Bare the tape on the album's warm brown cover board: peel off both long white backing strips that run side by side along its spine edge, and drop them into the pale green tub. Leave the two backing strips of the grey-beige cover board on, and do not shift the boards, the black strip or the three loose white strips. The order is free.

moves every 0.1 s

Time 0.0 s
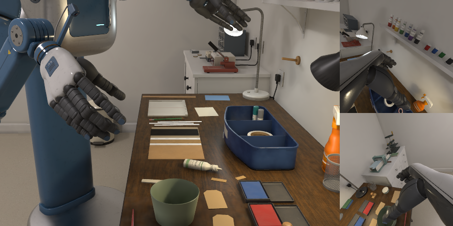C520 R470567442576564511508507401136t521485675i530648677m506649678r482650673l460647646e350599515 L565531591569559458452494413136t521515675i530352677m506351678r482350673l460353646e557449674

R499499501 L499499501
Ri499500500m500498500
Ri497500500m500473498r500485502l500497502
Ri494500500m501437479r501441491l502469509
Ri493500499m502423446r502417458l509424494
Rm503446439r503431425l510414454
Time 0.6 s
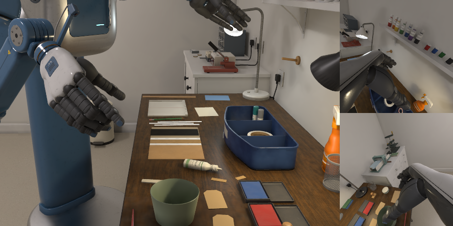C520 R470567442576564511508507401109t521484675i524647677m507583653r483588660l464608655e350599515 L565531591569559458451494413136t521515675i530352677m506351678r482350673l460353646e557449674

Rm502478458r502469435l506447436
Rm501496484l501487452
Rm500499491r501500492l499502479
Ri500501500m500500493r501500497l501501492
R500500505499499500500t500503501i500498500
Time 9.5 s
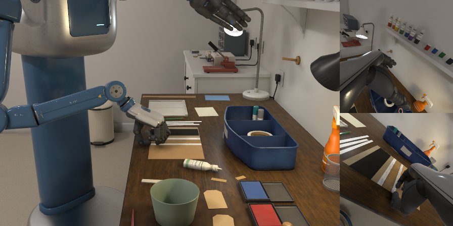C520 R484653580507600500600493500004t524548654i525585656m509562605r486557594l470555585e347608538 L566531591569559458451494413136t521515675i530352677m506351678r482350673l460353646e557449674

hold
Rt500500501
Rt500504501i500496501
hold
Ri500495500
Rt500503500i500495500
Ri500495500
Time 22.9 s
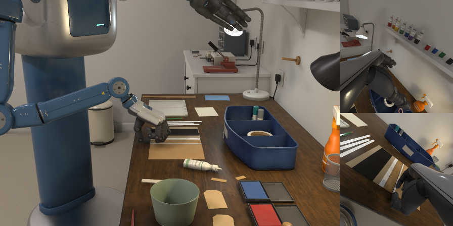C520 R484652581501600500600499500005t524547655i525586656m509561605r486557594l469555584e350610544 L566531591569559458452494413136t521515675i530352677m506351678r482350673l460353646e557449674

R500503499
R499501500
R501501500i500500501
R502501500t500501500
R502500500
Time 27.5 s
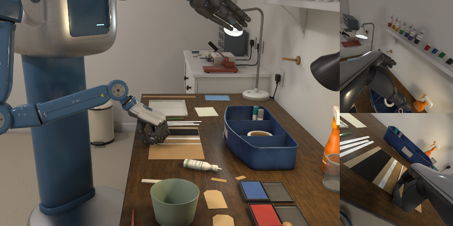C520 R485653582506600500600494500000t522558654i527574657m509564589r485561580l469560572e348610545 L566531591569559458451494413136t521515675i530352677m506351678r482350673l460353646e557449674

R501495500
R505491500
R511485500
R517480500
R520478500
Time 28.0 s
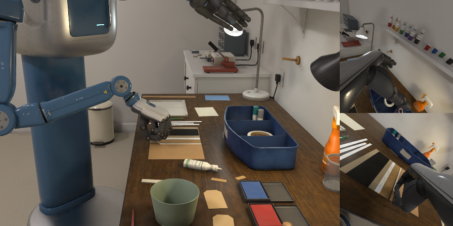C520 R490648582506600500600494500000t522558654i527574657m509564589r485561580l469560572e353610545 L566531591569559458452494413136t521515675i530352677m506351678r482350673l460353646e557449674

R519479501
R513484500
R506491500
hold
hold
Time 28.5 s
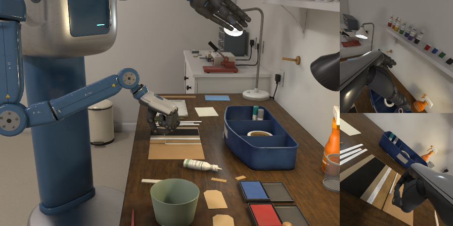C520 R496642582506600500600494500000t522558654i527574657m509564589r485561579l469560572e361611546 L566531591569559458451494413136t521515675i530352677m506351678r482350673l460353646e557449674

hold
R505493500500500497500
R512485500500500493500e506499496
R521475500500500489500
R525470501500500487500
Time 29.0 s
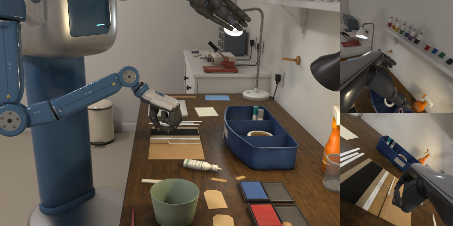C520 R501637582513599499599487500000t522558654i527574657m509564589r485561579l469560572e362611545 L566531591569559458452494413136t521515675i530352677m506351678r482350673l460353646e557449674

R529466501500500485500
R529466500500500484500
R529467500501500484500
R529467500501500484500
R529467500500500484500
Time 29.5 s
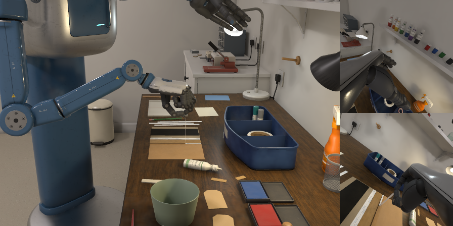C520 R518620582538593500593462500000t522558654i527574657m509564589r485561579l469560572e368611546 L566531591569559458451494413136t521515675i530352677m506351678r482350673l460353646e557449674

R530466500500500484500
R530467500500500484500
R528468498500501484500
R520474488500502485500
R510480475500504487500
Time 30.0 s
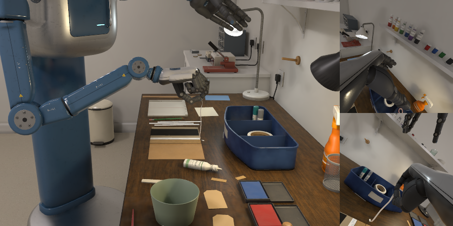C520 R534604580560580499580440499000t522558655i526574657m509564589r485561579l469560572e373611550 L566531591569559458452494413136t521515675i530352677m506351678r482350673l460353646e557449674

R497490459499507490500e483500497
R487498450499509493500e475501497
R482504445499509495500
R482504445499509495500
R482505445498510496500
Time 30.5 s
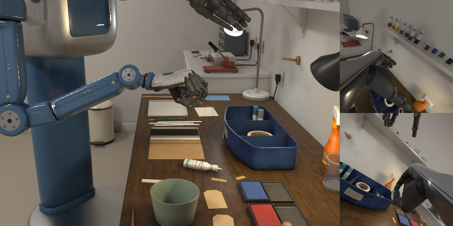C520 R530602556568572490572431490000t522558655i526574657m509564589r485561579l469560572e362611548 L566531591569559458451494413136t521515675i530352677m506351678r482350673l460353646e557449674

R482504446498511496500
R482504446498510496500
R482504445498510496500
R482504445498510496500
R481504445499511496500
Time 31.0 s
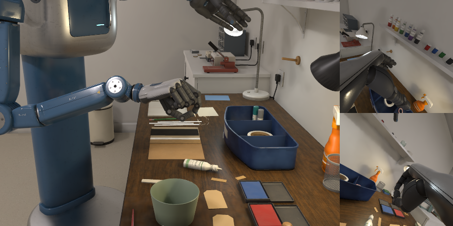C520 R521604528570567477565426481000t522558655i526574657m509564589r485561579l469560572e351611551 L566531591569559458451494413136t521515675i530352677m506351678r482350673l460353646e557449674

R482504445498511496500e491501513
R482504446498511496500e494501513
R482503446498510496500e498502514
R482504446498510496500e502502517
R483505447498510496500
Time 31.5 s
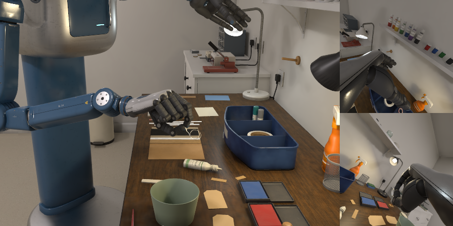C520 R513605500570562464556421473000t522558655i527574657m509564589r485561579l469560572e347612556 L566531591569559458451494413136t521515675i530352677m506351678r482350673l460353646e557449674

R484505448499510496500
R484507450499509497500
R485509453499509498500
R486513457499508498500
R487516460499507499500
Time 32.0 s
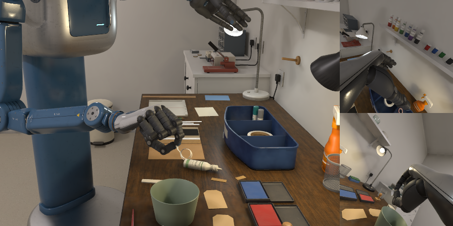C520 R505609475567558454547418467000t522558655i527574657m509564589r485561579l469560572e351612561 L566531591569559458451494413136t521515675i530352677m506351678r482350673l460353646e557449674

R488518464499506499500
R489519468499505500500
R491517475
R493511481500503500500
R496505489500502500500
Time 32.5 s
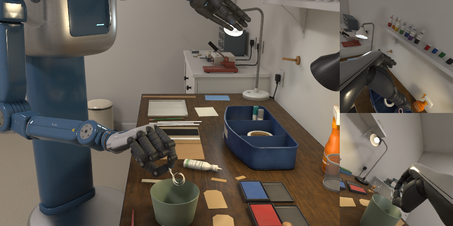C520 R500618460564557449545418464000t522558655i527574657m509564589r485561579l469560572e355613562 L566531591569559458451494413136t521515675i530352677m506351678r482350673l460353646e557449674

hold
hold
hold
hold
hold
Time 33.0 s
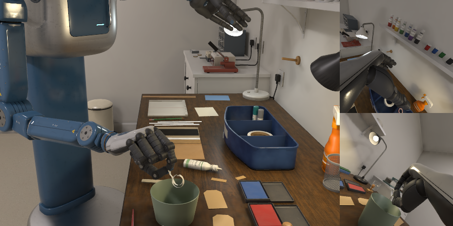C520 R500619460564557448544418464000t522558655i527574657m509564589r485561579l469560572e356613562 L566531591569559458451494413136t521515675i530352677m506351678r482350673l460353646e557449674

hold
Rt505516491
R499497500t504507495i502493494m500500503r500499502l501499502
R499496500t503491500i499512499m500499506r500498505l501498504
R498495500t502478502i498518500m500496511r500497511l501497510
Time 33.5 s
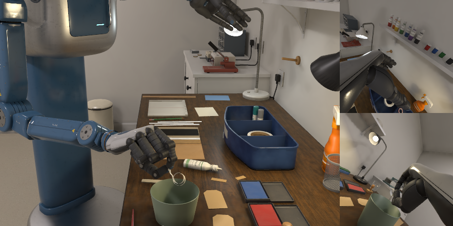C520 R500618459564557448544418464000t524554653i527579655m509563594r486559583l469558575e356613562 L566531591569559458451494413136t521515675i530352677m506351678r482350673l460353646e557449674

R498495500t501477502i497524501m499498512r500498507l501498506
R498494500t499484502m499500509l500499503
R498488501501500501500t500494500m500501505r500500503l500500502
R497481501t500499499
R497471501502500502500m500500501r500500503l501500502
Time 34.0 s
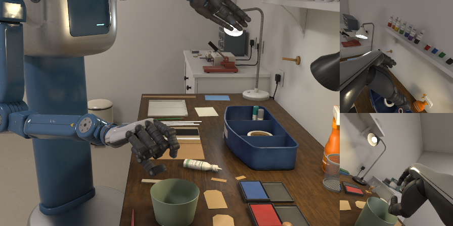C520 R500612460563558449545419463025t524534655i524599656m509561605r486557592l469556582e354612558 L566531591569559458451494413136t521515675i530352677m506351678r482350673l460353646e557449674

R496465502503500503500r500500503l501500502e483493460
R496458503503500504500r500500502e483490452
R495456503503500505500l500499502e487488452
R495458503503500504500
R496463503503499504500
